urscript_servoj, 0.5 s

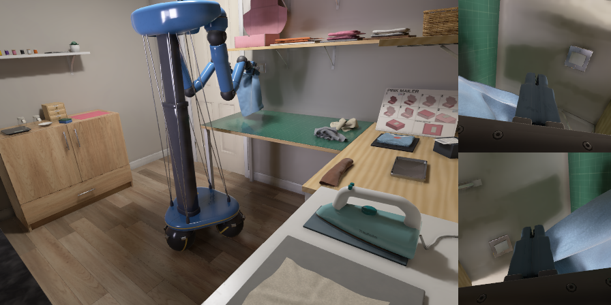R joints -15 11 123 -13 -73 -80, 627 -121 1185, 88 1 -48, -48 -1 -88, 3. L joints -14 10 125 -14 -74 -79, 617 131 1193, 88 1 -47, 47 1 88, 2. Torso joints 786. Base. Camera -1195 -1401 1380, 70 62 -36, 65 -76 -6
servoj([-0.2576, 0.1886, 2.1387, -0.2247, -1.2713, -1.3876]) # right
rq_move(246) # right
servoj([-0.2495, 0.1735, 2.1851, -0.2387, -1.2958, -1.3778]) # left
rq_move(250) # left
set_torso([0.786])
set_base([0.000, 0.000, 0.0000])

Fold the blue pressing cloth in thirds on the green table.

servoj([-0.2156, 0.3628, 1.7943, -0.2099, -1.0926, -1.3747]) # right
rq_move(239) # right
servoj([-0.2078, 0.3387, 1.8899, -0.2021, -1.1613, -1.3869]) # left
rq_move(255) # left
set_base([0.000, 0.000, 0.0002])
